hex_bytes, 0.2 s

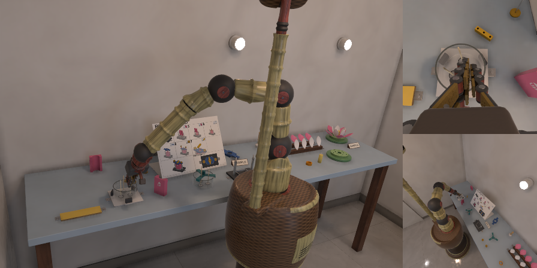R -274 850 1418, -29 81 50, 86 0 50, 1. Base. Camera 938, 3 38 92, 100 -7 0

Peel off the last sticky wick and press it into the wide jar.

8087FD7F97FE7F5802E83800800800
